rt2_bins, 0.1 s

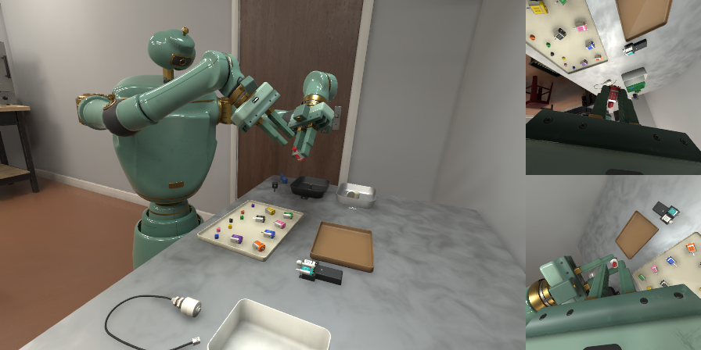R 701 128 255, 43 61 -66, 16 -77 -61, 18. L 710 172 217, 39 -55 -74, 92 15 37, 19. Camera 1206 -244 358, -81 51 -30, 52 85 4

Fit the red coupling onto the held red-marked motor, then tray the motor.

0 125 119 135 128 128 128 213 130 131 123 135 125 119 255
